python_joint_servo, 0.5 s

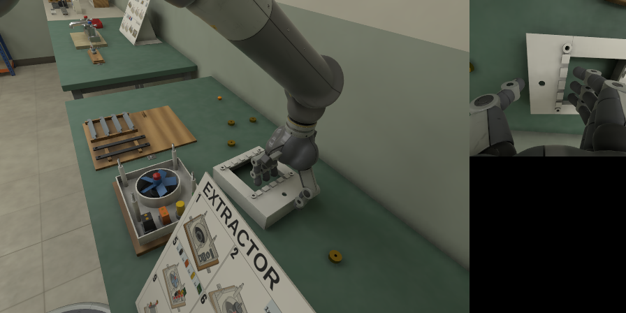R joints 16 56 8 72 -23 62 -118, 723 -120 54, -1 4 -100, -6 100 4, 90, tips 0 -58 176, 30 55 178, 0 55 178, -30 55 178. Torso joints 824. Base. Camera 344 -406 511, 48 62 -63, 81 -58 5
arm.servo_j([0.278, 0.970, 0.142, 1.260, -0.394, 1.090, -2.061])
arm.gripper.move(0.090)
arm.move_thumb(0.000, -0.058, 0.176)
arm.move_index(0.030, 0.055, 0.178)
arm.move_middle(0.000, 0.055, 0.178)
arm.move_ring(-0.030, 0.055, 0.178)
torso.move(0.824)
base.move(0.000, 0.000, 0.000)

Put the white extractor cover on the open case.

arm.servo_j([0.279, 0.986, 0.142, 1.260, -0.392, 1.074, -2.055])
arm.gripper.move(0.085)
arm.move_thumb(0.000, -0.054, 0.176)
arm.move_index(0.030, 0.050, 0.178)
arm.move_middle(0.000, 0.051, 0.178)
arm.move_ring(-0.030, 0.050, 0.178)
